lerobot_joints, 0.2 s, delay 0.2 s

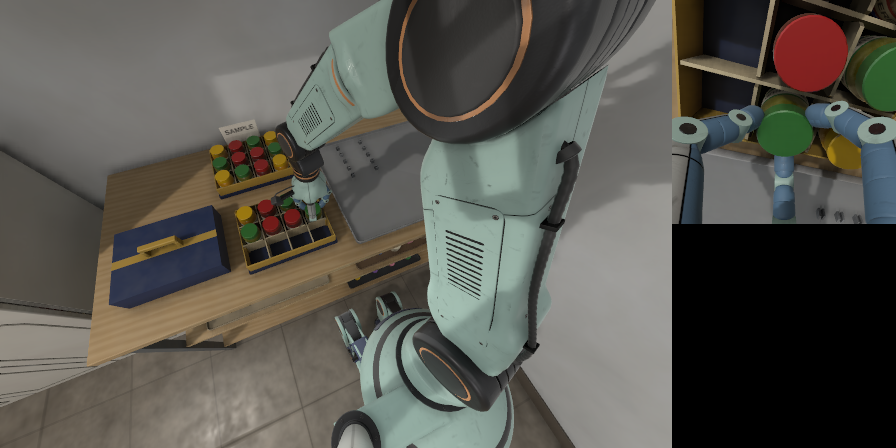R joints -15 14 115 -3 41 33, 386 112 884, -2 1 -100, 96 -27 -2, 40, tips 0 -27 146, 25 14 146, -24 14 146. Torso joints 203. Base. Camera 36 185 1433, 44 -19 -88, -39 -92 0
{"j1.pos": -15.2, "j2.pos": 14.2, "j3.pos": 115.3, "j4.pos": -3.2, "j5.pos": 41.3, "j6.pos": 33.0, "grip.pos": 28, "thumb_x.pos": 0.0, "thumb_y.pos": -26.8, "thumb_z.pos": 146.0, "index_x.pos": 24.8, "index_y.pos": 13.9, "index_z.pos": 146.1, "middle_x.pos": -24.3, "middle_y.pos": 14.2, "middle_z.pos": 145.9, "t1.pos": 203.1, "forward.pos": 0.0, "left.pos": 0.0, "turn_left.pos": 0.0}

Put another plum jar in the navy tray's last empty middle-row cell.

{"j1.pos": -15.3, "j2.pos": 14.2, "j3.pos": 115.3, "j4.pos": -3.2, "j5.pos": 41.4, "j6.pos": 33.1, "grip.pos": 35, "thumb_x.pos": 0.0, "thumb_y.pos": -32.9, "thumb_z.pos": 146.4, "index_x.pos": 29.7, "index_y.pos": 16.4, "index_z.pos": 146.6, "middle_x.pos": -29.3, "middle_y.pos": 16.7, "middle_z.pos": 146.4, "t1.pos": 203.1, "forward.pos": 0.0, "left.pos": 0.0, "turn_left.pos": 0.0}
